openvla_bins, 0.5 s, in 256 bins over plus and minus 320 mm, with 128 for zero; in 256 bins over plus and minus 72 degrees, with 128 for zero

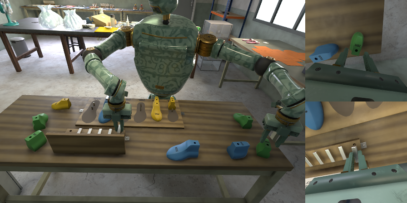R -148 119 728, -4 82 57, 100 3 3, 13. L 490 168 684, -5 82 57, 93 25 -28, 46. Base. Camera 590, 5 -82 -57

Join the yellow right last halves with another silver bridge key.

151 98 141 128 128 128 0 128 128 128 128 128 128 107 128 128 128
